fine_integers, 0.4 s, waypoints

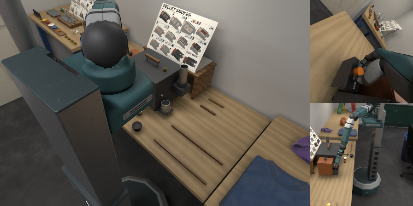R 457 508 856, 23 -8 -97, 35 94 0, 27, tips 16 25 125, 21 65 125, 4 67 125. Base. Camera -205 -395 1658, 54 47 -70, 66 -75 1
45683,50829,85597,5094,28542,-619,2660,1556,2465,12457,2116,6543,12468,361,6708,12480,0,0,0

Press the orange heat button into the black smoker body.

42580,48929,88733,5286,28728,-537,6059,1550,974,12356,2129,8491,12530,366,8404,12495,-8,0,3
